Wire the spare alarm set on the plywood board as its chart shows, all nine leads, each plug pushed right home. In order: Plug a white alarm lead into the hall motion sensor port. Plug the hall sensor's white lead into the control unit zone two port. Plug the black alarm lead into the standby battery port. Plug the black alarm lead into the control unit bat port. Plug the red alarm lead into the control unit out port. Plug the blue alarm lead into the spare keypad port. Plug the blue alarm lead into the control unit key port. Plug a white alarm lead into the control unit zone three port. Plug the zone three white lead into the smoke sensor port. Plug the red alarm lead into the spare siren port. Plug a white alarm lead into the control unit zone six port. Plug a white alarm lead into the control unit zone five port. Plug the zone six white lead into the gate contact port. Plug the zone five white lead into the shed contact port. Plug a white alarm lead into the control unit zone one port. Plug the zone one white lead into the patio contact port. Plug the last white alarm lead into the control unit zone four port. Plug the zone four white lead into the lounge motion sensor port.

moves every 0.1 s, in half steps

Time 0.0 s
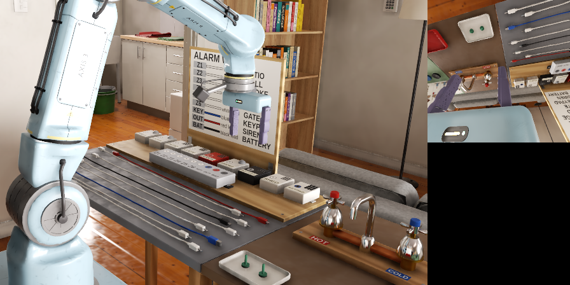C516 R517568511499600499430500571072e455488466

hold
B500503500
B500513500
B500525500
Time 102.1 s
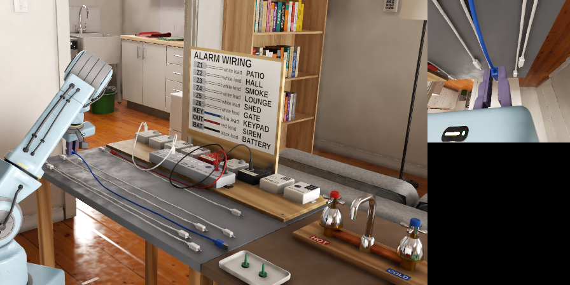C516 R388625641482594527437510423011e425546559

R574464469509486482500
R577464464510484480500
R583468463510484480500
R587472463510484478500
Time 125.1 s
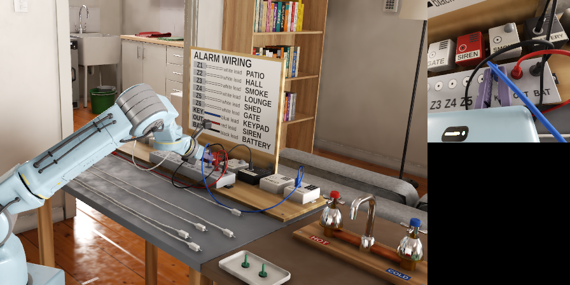C516 R503621630562550561570500429011e463559526

R500516500
R502518501
R502522501
R502524501
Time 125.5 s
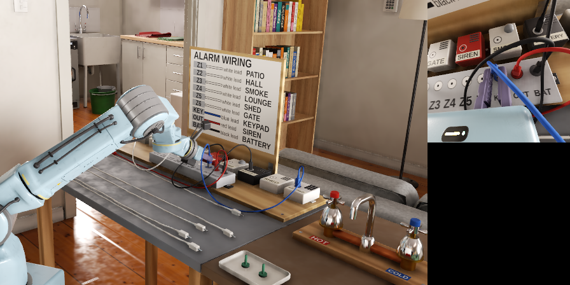C516 R503621630563548562570500429011e464560526

hold
hold
R502516501
R502508501
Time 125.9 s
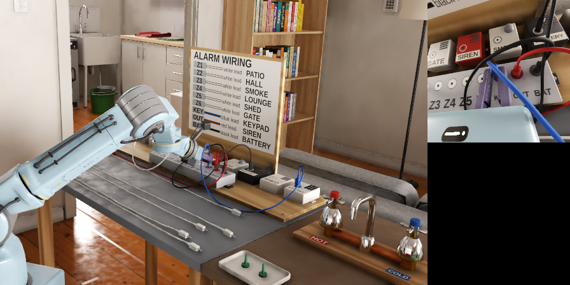C516 R503621630563548562570500429011e464560526

R499500502e498498499
R497496501
R497500501
R499508502
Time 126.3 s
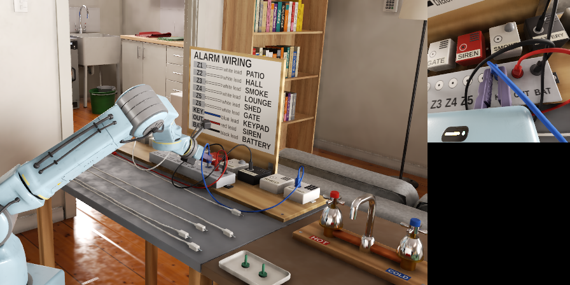C516 R502621630562550561570500429011e463560526

R500514500
R500518500
R502522501
R502524501
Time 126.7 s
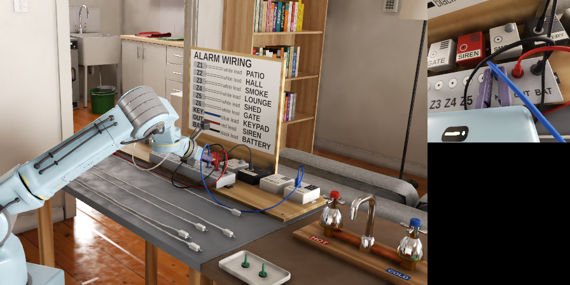C516 R502621630563547562570500429011e464561526

hold
hold
R502516501
R502506501
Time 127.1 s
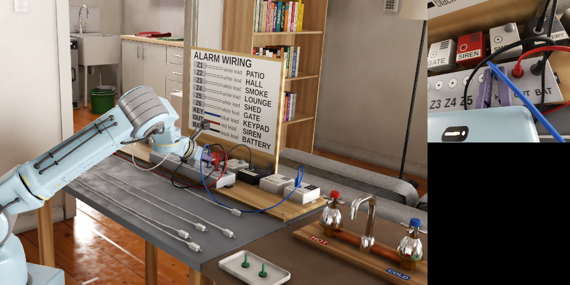C516 R502621630563548562570500429011e464560526

R503500499
R505494496
R505500496
R501508498
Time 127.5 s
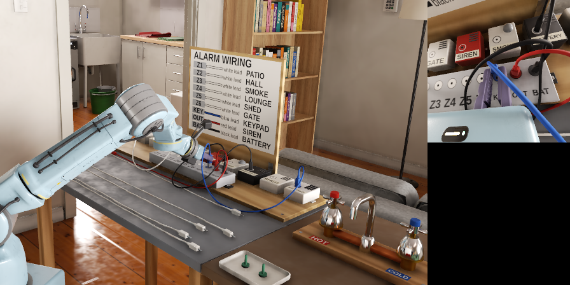C516 R503621630562550561570500429011e463559526

R500516500
R500518500
R502522501
R502524501
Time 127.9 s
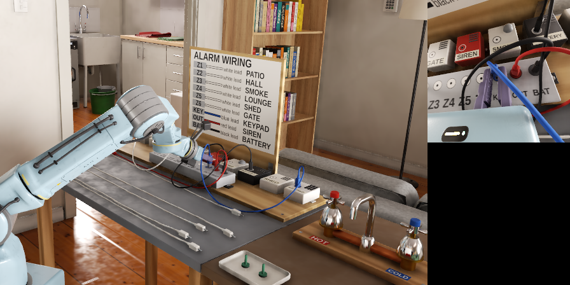C516 R503621630563547562570500429011e464560526

hold
hold
R502516501
R501506503
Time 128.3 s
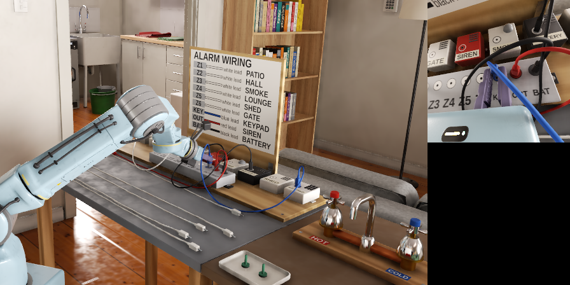C516 R503621630563548562570500429011e464560526

R497500501e498496499
R496494500
R497500501
R499508502
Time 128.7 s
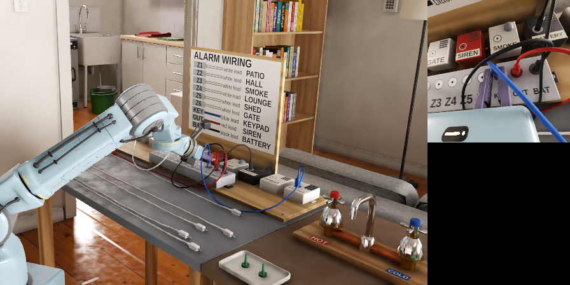C516 R502621630562550561570500429011e463559526

R500514500
R500518500
R500522500
R500524500
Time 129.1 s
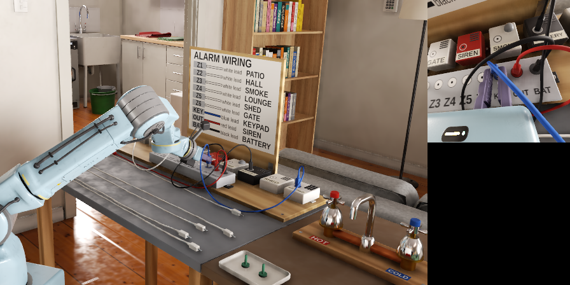C516 R502621630563547562570500429011e464560526

hold
R502524501
hold
hold
R502514501
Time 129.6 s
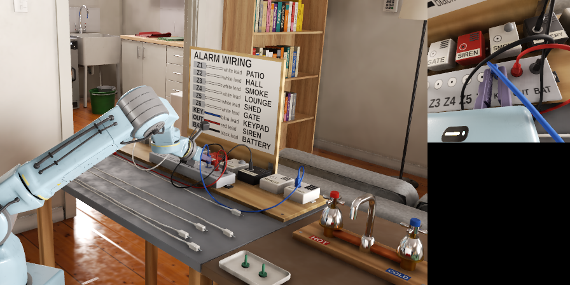C516 R502622630563547562570500429011e464560526

R503504502
R506496506
R507494507
R504500505
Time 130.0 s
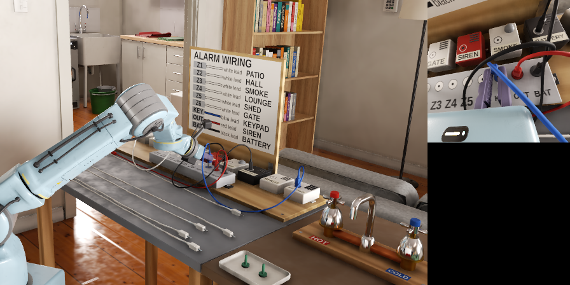C516 R503621631562550561570500429011e463559527

R502510501
R503514499
R501518498
R503520499
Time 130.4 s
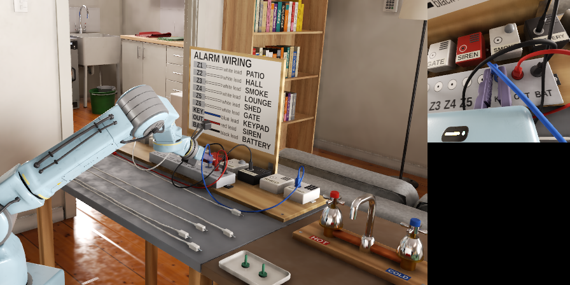C516 R503621631562548562570500429011e464560527

R503524499
hold
hold
R503516499
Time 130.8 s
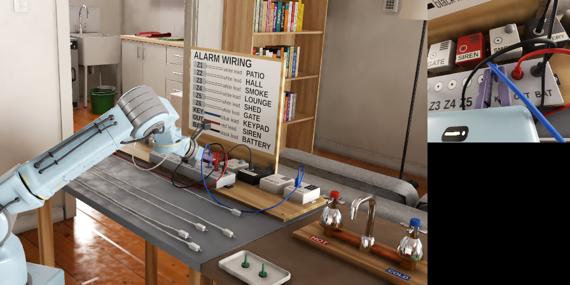C516 R503621631563547562570500429011e464561527

R502508501e500502500
R502494501
R501478498
R498460499
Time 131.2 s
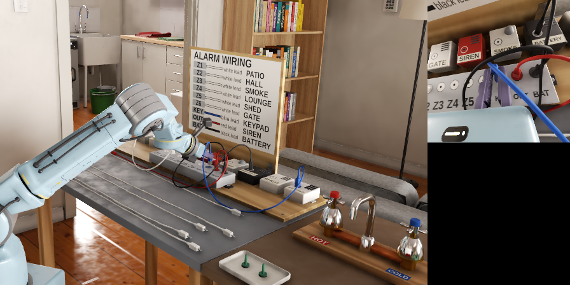C516 R503618631562550561570500429011e463559526

R493454496
R476462482
R459474467e482466469
R460488465
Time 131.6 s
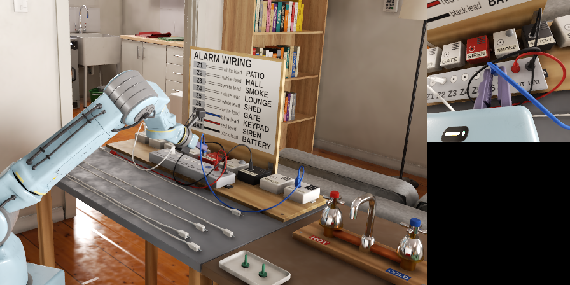C516 R497611626562550561570500429011e458551522

R469498473
R483502487
R493502496
hold
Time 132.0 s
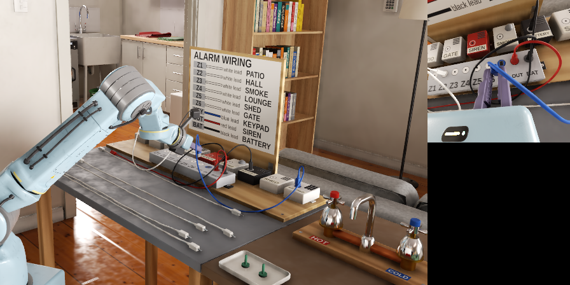C516 R494611623562550561570500429011e457549519

hold
R500482500
R502464497501502503500
R502460485499508516500e487480480
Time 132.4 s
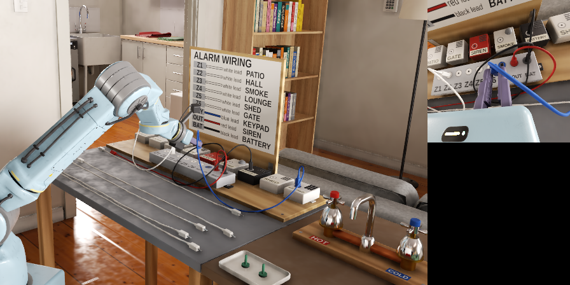C516 R494606623562551560569501428011e454546519

R504466474498512529500e488482474
R507472467495516537500e486482477
R506482464495522542500e493488481
R506490461494526543500e504498483
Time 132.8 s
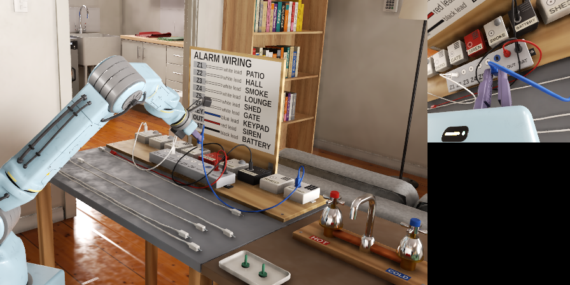C516 R496601615552569550555517418011e452543513

R507494455492532547500e510506485
R506494449490538553500
R507496445490544553500
R507496440493552548500
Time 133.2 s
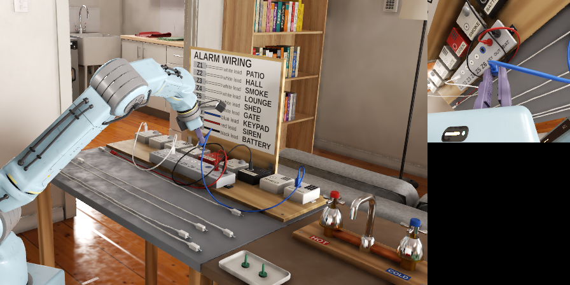C516 R497599604534588532520526406011e454544511

R507498440496558540500
R508498439497562534500
R510498440499564528500e493492488
R510498440499566523500e492492486
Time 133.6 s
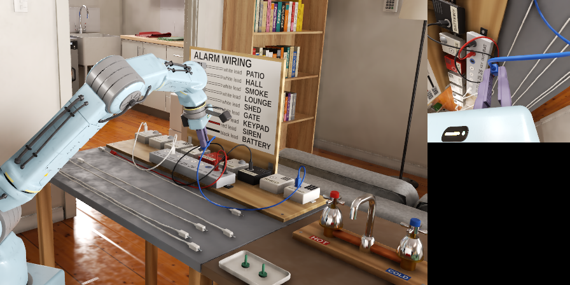C516 R499599591523596517468524408011e452542509

R509498442501566517500e488488485
R509498444503568514500
R509498444504568512500
R509500444504568509500
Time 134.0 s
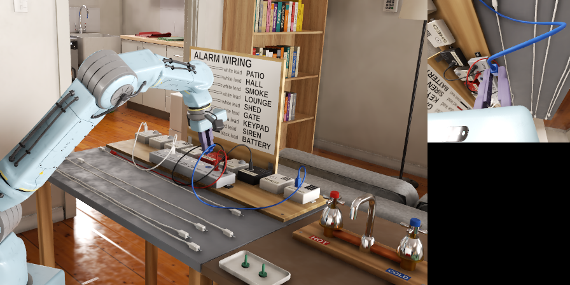C516 R501599578519598509425520438011e449539505

R509500444505568508500
R510500447507568504500e484484480
R511500445508570503500e482484479
R510500447509570501500e479484482
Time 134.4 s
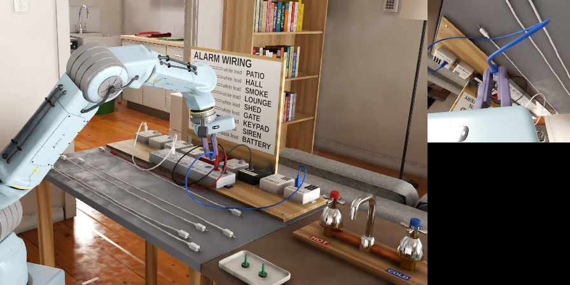C516 R503599566519598504403519485011e445535501

R512500448508570498500e477484483
R512500448508570498500
R513502446510568499500
R513504446511568498500
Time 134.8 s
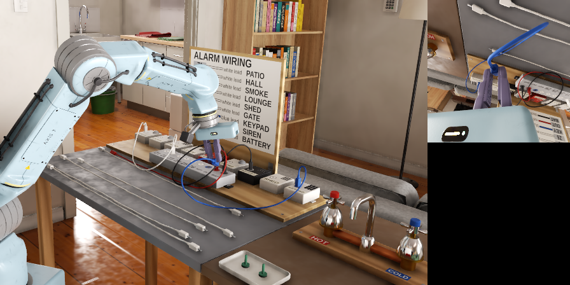C516 R506599555521598500409520538011e440532497

R513504446510568495500
R513506446510570495500
R514510448512568493500e486492489
R515512446512568493500
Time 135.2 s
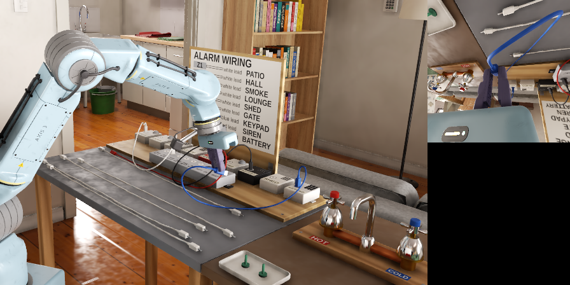C516 R509601543525597496442518579011e436529495

R514514445511568490500
R514518445511568490500
R514526445512568489500
R517534444511568483500
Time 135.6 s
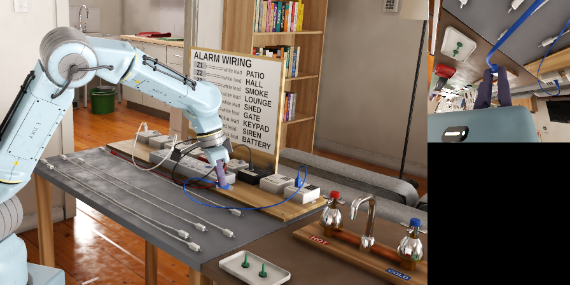C516 R512606530529595490491513599011e433527495

R514546448507562481500e502500501
R513560449507558478500
R512568451507552478500
R510570459505546477500
